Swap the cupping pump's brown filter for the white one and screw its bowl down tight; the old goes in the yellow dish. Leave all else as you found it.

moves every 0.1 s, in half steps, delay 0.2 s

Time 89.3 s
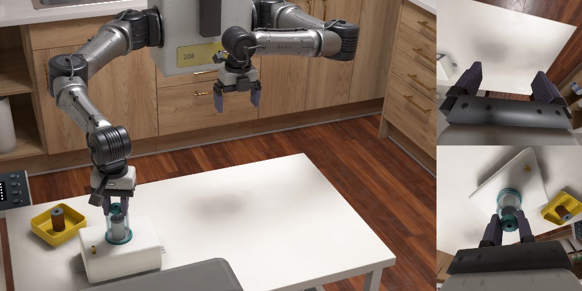C531 R445725543500600500401500512030e407674615 L516699626500600500593500536094e588665663

R502500500498608500500e498492502
R502500500500610500500
R502500500500608500500
R502500500498608500500
R502500500500608500500e500496500
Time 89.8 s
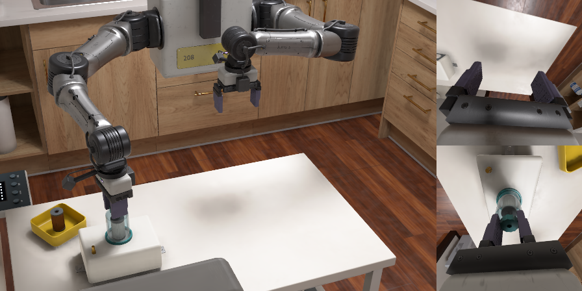C531 R445725543500600500456500590030e407672615 L516699626500600500593500535094e588665663

R502500500500610500500
R502500498500610500500
R502500498500608500500e502492502
R502500498500608500500
R502500498500608500500
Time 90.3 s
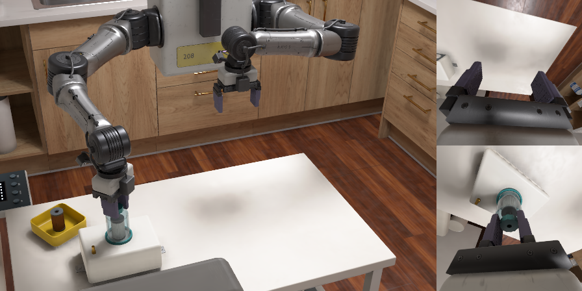C531 R445725543500600500553500585030e407672615 L516699626500600500593500535094e588665663

R502500498500608500500
R500500498500610500500e502494500
R500500498500610500500
R500500498500608500500
R500500498500608500500
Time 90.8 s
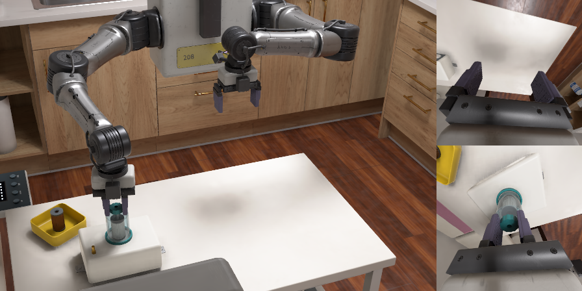C531 R445725543500600500600500501030e407671615 L516699626500600500593500536094e588665663

R500500498500610500500e502494500
R500500498500610500500
R500500498500608500500
R500500498500608500500e504492500
R498500498500608500500
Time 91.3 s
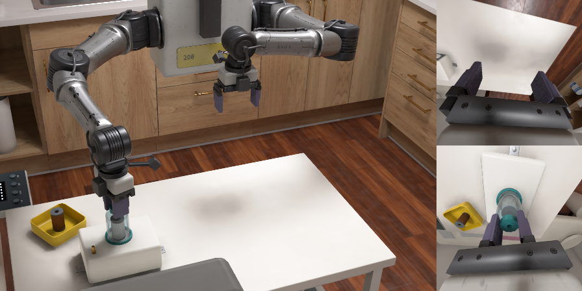C531 R445726543500600500554500416030e407670615 L516699626500600500593500536094e588665663

R498500498500608500500
R498500500500592500500
R498500500500552500500
hold
hold
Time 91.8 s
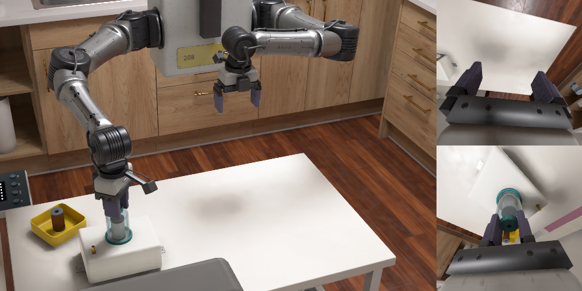C531 R445726543500600500463500407030e408669615 L516699626500600500593500536094e588665663

R500500500500500500512
hold
hold
hold
R500500500500498500500
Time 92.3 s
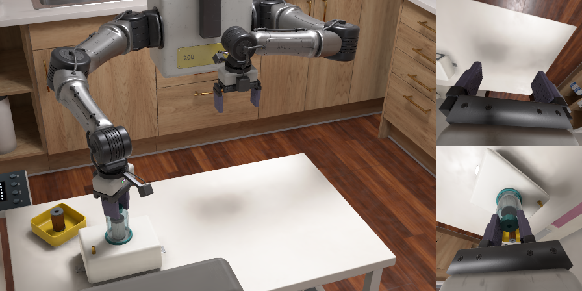C531 R445726543500600500456500410034e408669615 L516699626500600500593500536094e588665663

R500500500500464500500
R500500500500420500500e500498500
R500500500500396500500
R500500500500392500500
R500502500500392500500
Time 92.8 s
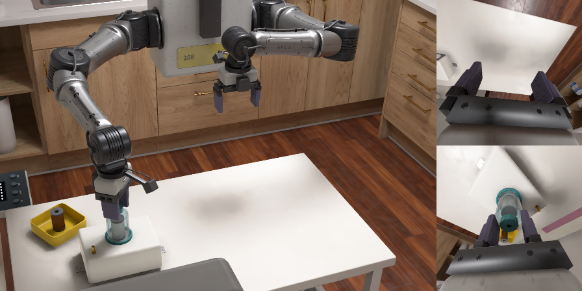C531 R445726543500600500483500401042e407669615 L516699626500600500593500536094e588665663

R500500500500392500500e502500498
R500498500500390500500
R500498500500390500500
R500502500500390500500
R500500500500392500500e502502498
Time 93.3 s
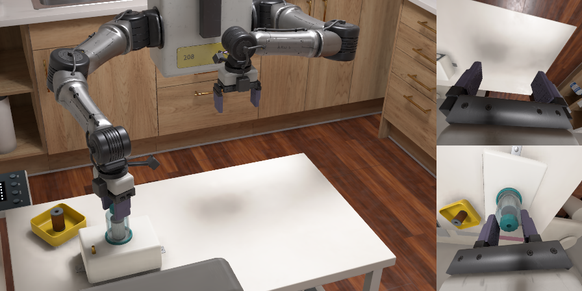C531 R445725543500600500574499433042e407670615 L516699626500600500593500536094e588665663

R500500500500392502500
R500500500500392502500
R500502500500390500500e500502500
R500500500500390500500
R500498500500392500500
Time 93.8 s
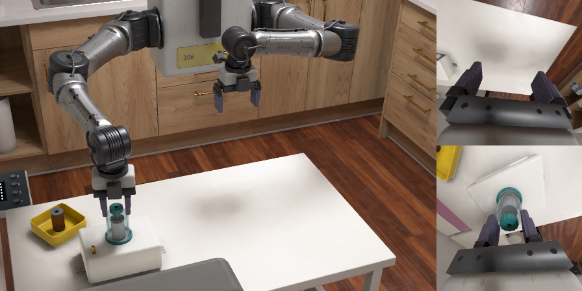C531 R445726543500600500596500527042e407671615 L516699626500600500593500536094e588665663

R500500500500392500500e500504498
R500500500500390500500
R500500500500390500500
R500502500500392500500e502502498
R500500500500392500500
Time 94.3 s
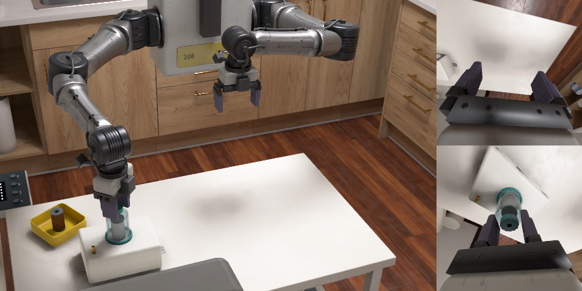C531 R445725543500600500528500596042e407672615 L516699626500600500593500535094e588665663

R500498500500392500500
R500500500500390500500e502500498
R500500500500390500500
R500500500500390500500
R500502500500392500500
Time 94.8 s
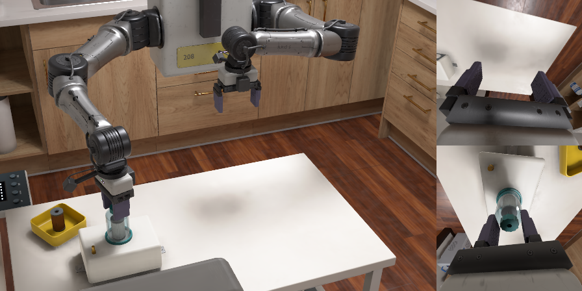C531 R445726543500600500434500575042e407673615 L516699626500600500593500536094e588665663

R500500500500394500500e500496502
R500498500500428500500
R500498500500470500500
hold
hold
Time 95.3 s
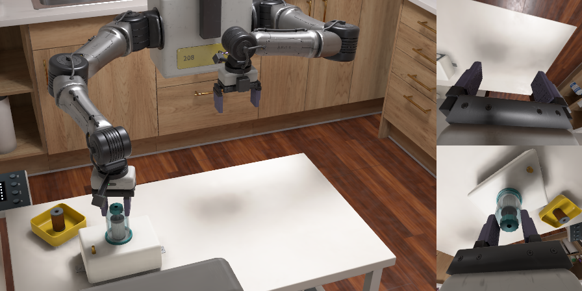C531 R445726543500600500400500494042e407673615 L516699626500600500593500536094e588666663

R500500500500500500481
hold
hold
hold
hold
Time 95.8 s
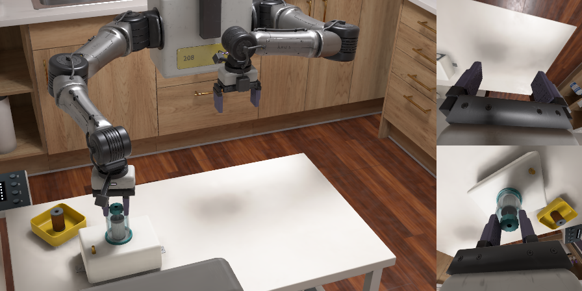C531 R445725543500600500400500491031e407673615 L516699626500600500593500536094e588665663

hold
R500500500500504500500
R500500500500536500490
R500500500498578500500
R500500500498602500500
R500500500500608500500e500498500
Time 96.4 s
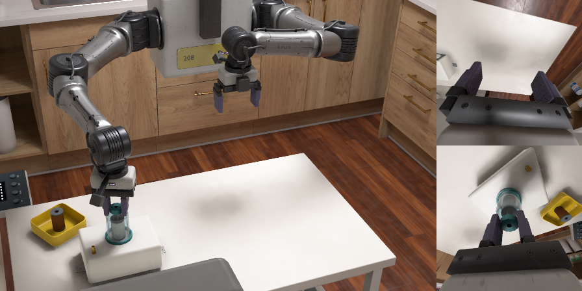C531 R445725543500600500400500509030e407673615 L516699626500600500593500536094e588665663

R500500500500610500500
R500500500500610500500e502492498
R500500500500608500500
R500500500500608500500
R500500500500610500500
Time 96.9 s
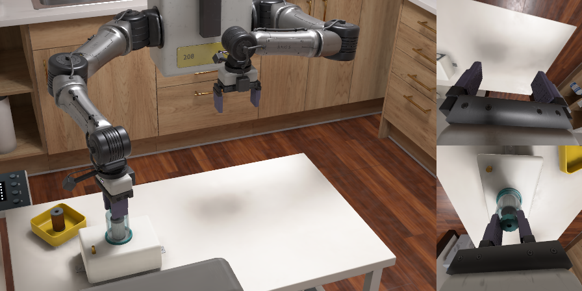C531 R445726543500600500454500589030e407673615 L516699626500600500593500536094e588665663

R500500500500610500500e502496498
R500500500500608500500
R500500498500608500500e502490502
R500500498500608500500
R500500498500608500500
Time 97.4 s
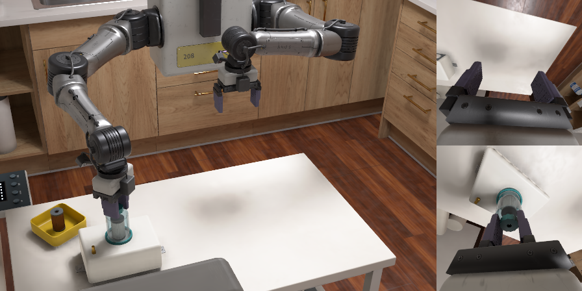C531 R445726543500600500551500586030e407672615 L516699626500600500593500536094e588665663

R500500498500610500500
R500500498500610500500e502494500
R500500498500608500500
R500500498500608500500
R500500498500610500500
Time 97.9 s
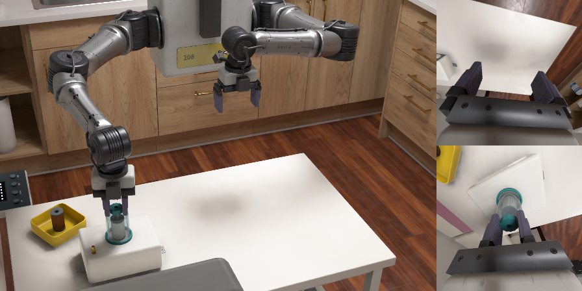C531 R445726543500600500600500503030e407671615 L516699626500600500593500536094e588665663

R500500498500610500500e502496500
R500500498500608500500
R500500498500608500500e502490502
R500500498500608500500
R500500498500610500500
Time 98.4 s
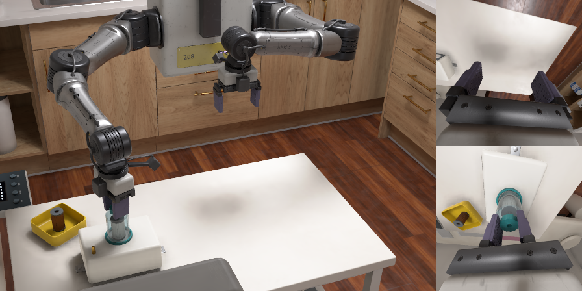C531 R445726543500600500556500417030e407670615 L516699626500600500593500536094e588665663

R500500498500610500500
R500502498500606500500e502496500
R500500498500572500500
R500500500500530500500
hold
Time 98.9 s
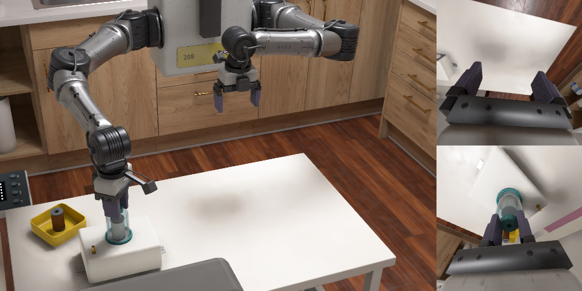C531 R445726543500600500463500407030e408669615 L516699626500600500593500536094e588665663

hold
R500500498500498500512
hold
hold
hold
hold
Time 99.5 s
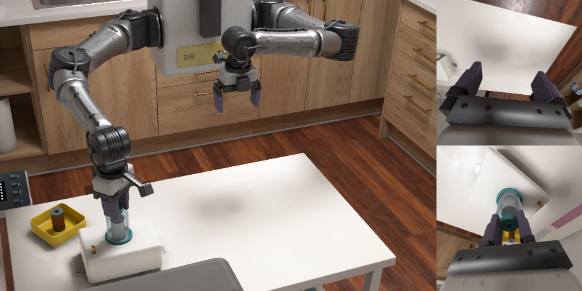C531 R445726543500600500458500409030e408669615 L516699626500600500593500536094e588665663

R500502502
R500502502500498500500
R500500500500464500500
R500500500500422500500
R500500500500398500500e500502500
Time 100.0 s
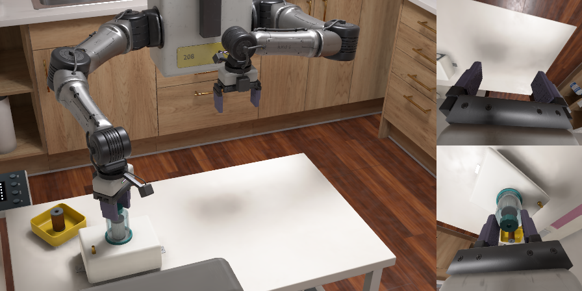C531 R445726543500600500459500409042e408669615 L516699626500600500593500536094e588665663

R500500500500392500500
R500498500498392500500
R498500500500392500500e498498502
R500500500500392500500
R502498498500392500500
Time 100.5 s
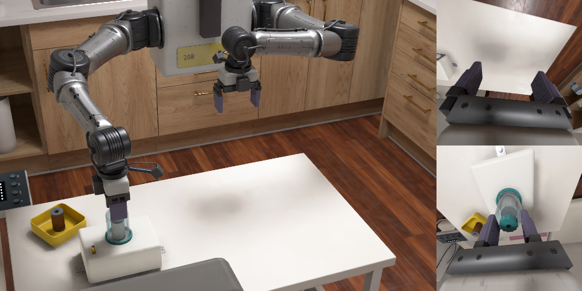C531 R445726543500600500543500410042e407670615 L516699626500600500593500536094e588665663

R500500500500392500500
R500500500500392500500e500502500
R500502500500392500500
R500500500500392500500
R500500500500392500500
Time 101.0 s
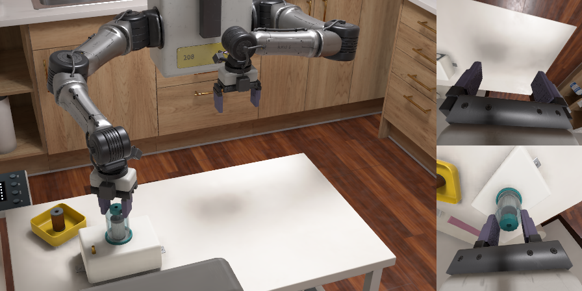C531 R445726543500600500599500488042e407671615 L516699626500600500593500536094e588665663

R500500500500390500500e500496502
R500500500500390502500
R500498500500392500500
R500502500500392500500
R498502500500392500500
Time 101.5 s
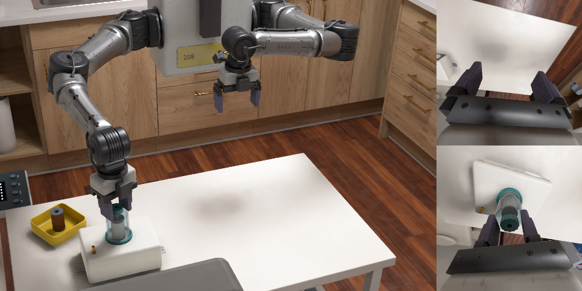C531 R445726543500600500563500578042e407671615 L516699626500600500593500536094e588665663

R500500500500392500500e500500500
R500500500500392500500
R502498500498392500500
R500502500500392500500e500500502
R500500500500392500500
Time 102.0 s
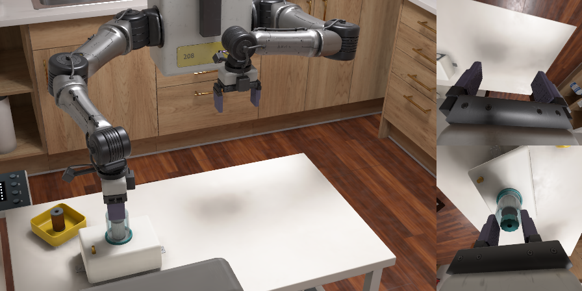C531 R445726543500600500469500595042e407673615 L516699626500600500593500536094e588665663

R500498500500392500500
R500498500500392500500
R500502500500394500500e500498500
R500500500500428500500
R500500500500470500500
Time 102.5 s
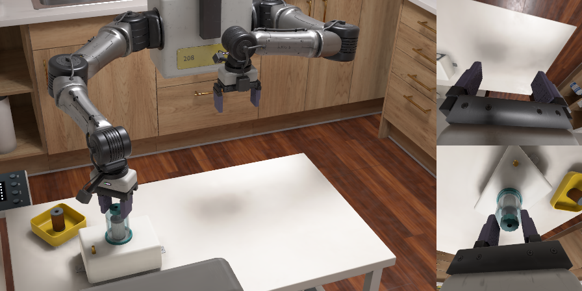C531 R445726543500600500403500525042e407674615 L516699626500600500593500536094e588665663

R500502500
hold
R500498500500502500481
hold
hold
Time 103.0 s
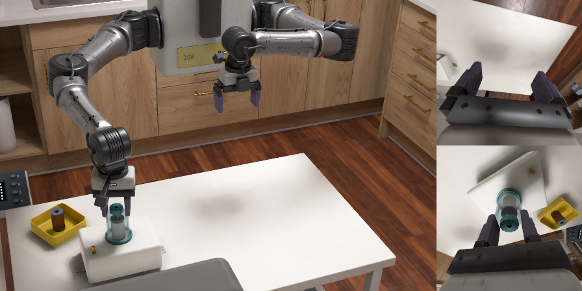C531 R445726543500600500400500492042e407673615 L516699626500600500593500536094e588665663

hold
hold
hold
R500500500500502500500
R500500500500536500490
R500500500500578500500
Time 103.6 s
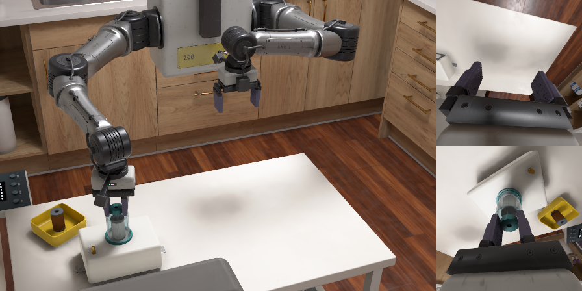C531 R445726543500600500400500493030e407673615 L516699626500600500593500536094e588665663

R500500500500602500500
R500500500500608500500e502494498
R500500500500610500500
R500500500500610500500
R500500500500608500500e500494502
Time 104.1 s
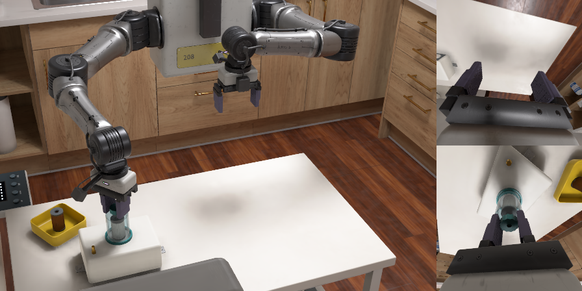C531 R445726543500600500418500557030e407673615 L516699626500600500593500536094e588665663

R500500500500608500500
R500500498500608500500
R500500498500610500500
R500500498500610500500e500494502
R500500498500608500500
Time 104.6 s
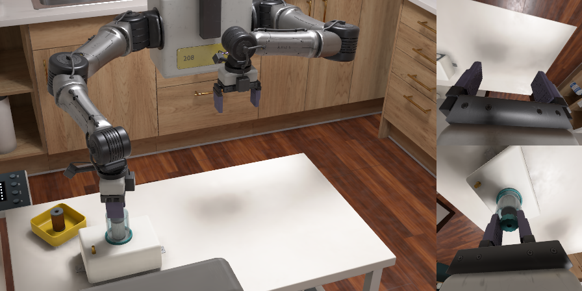C531 R445726543500600500504500600030e407672615 L516699626500600500593500536094e588665663

R500500498500608500500
R500500498500608500500
R500500498500610500500e502492500
R500500498500610500500
R500500498500608500500
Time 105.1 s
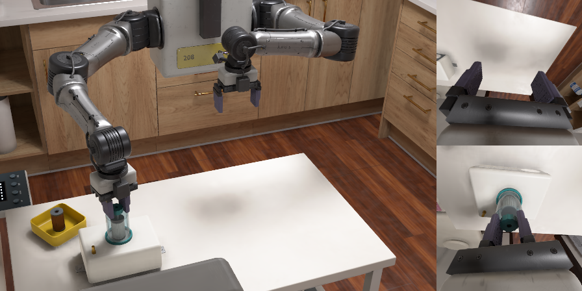C531 R445726543500600500586500550030e407672615 L516699626500600500593500536094e588665663

R500500498500608500500
R500500498500610500500e502496500
R500500498500610500500
R500500498500608500500
R500500498500608500500e502496500
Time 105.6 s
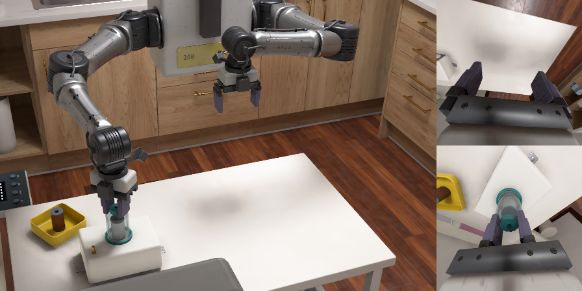C531 R445726543500600500588500453030e407671615 L516699626500600500593500536094e588665663

R500500498500608500500
R500500498500608500500e502492502
R500500498500610500500
R500500498500606500500
R500500498500572500500
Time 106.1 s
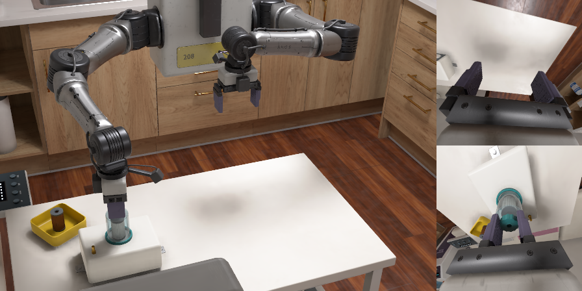C531 R445726543500600500509500400030e407669615 L516699626500600500593500536094e588665663

R500500498500530500500
hold
hold
R500500498500500500512
hold
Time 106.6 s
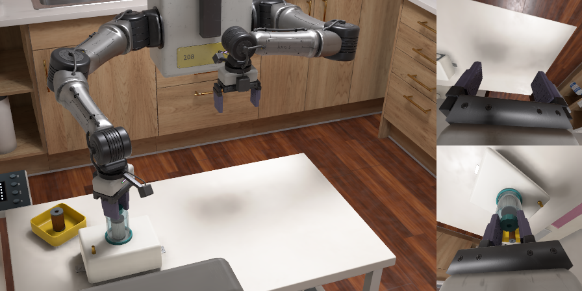C531 R445726543500600500457500410030e407669615 L516699626500600500593500536094e588665663

hold
hold
hold
hold
R500500502500496500500
R500500500500464500500e500494502
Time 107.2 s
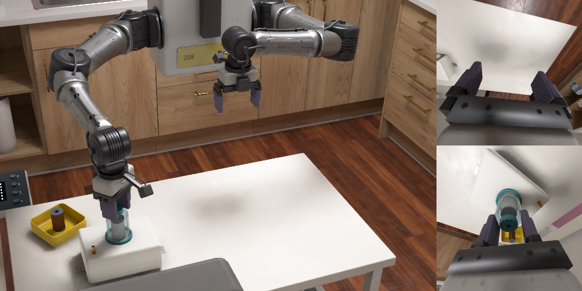C531 R445726543500600500456500410042e408669615 L516699626500600500593500536094e588665663

R498500500500420500500
R500500500500396500500
R500500500500392500500
R500500500500392500500e498500502
R500500500500392500500
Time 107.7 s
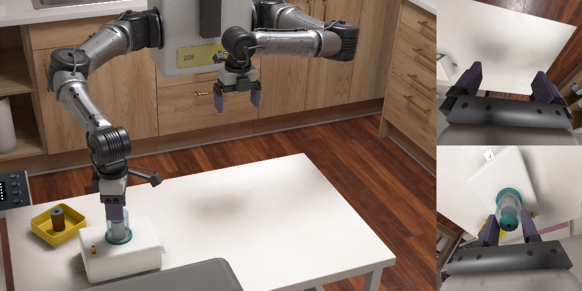C531 R445726543500600500514500401042e407670615 L516699626500600500593500536094e588665663

R500500500500392500500
R500500500500392500500e500506498
R500500500500390500500
R500500500500390500500e500502500
R500502500500392502500
